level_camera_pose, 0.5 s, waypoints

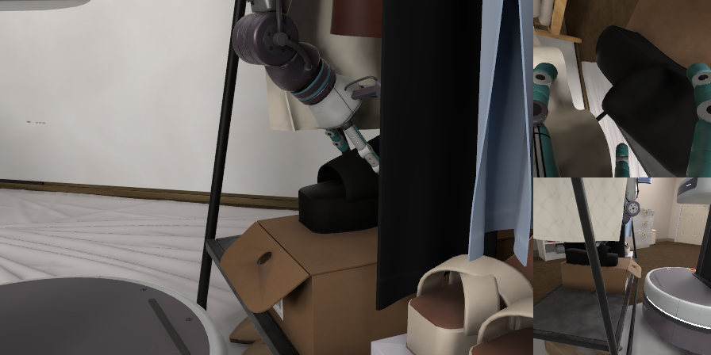R 152 162 790, 67 64 36, -64 75 -14, 119, tips 0 -69 123, 59 34 123, -59 34 123. Camera 407, -1 26 97, 100 4 0
R538541447567564536436575486119t500500500i500500500m500500500

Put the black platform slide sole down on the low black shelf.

R543544450567564537436575486119
